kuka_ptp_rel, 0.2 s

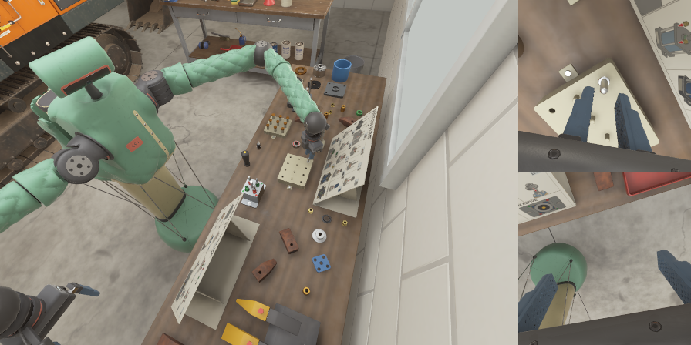R joints 27 103 -7 119 -70 102 -153, 507 -580 359, 0 0 -100, 0 -100 0, 110. L joints 93 50 -98 95 91 -84 93, 830 311 91, 0 0 -100, 75 -66 0, 24. Torso joints 647. Base. Camera 968 -386 984, -30 48 -83, 90 42 -8

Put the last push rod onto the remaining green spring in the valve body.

R: PTP_REL {A1 -0.10, A2 0.00, A3 0.09, A4 -0.01, A5 0.00, A6 0.00, A7 0.01}
L: PTP_REL {A1 -0.66, A2 0.06, A3 -0.11, A4 -0.10, A5 -0.46, A6 0.57, A7 -0.11}
